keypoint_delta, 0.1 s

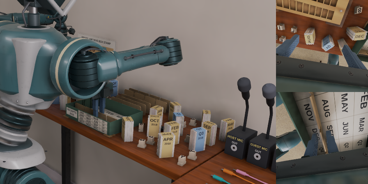R -129 525 1354, 0 100 1, 67 -1 74, 22. L -342 394 1653, -1 100 -1, 74 0 -67, 110. Base. Camera 1377, 2 30 95, 100 -5 0

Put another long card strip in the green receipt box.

R503478503499500500499500500 L500500500 B500500500
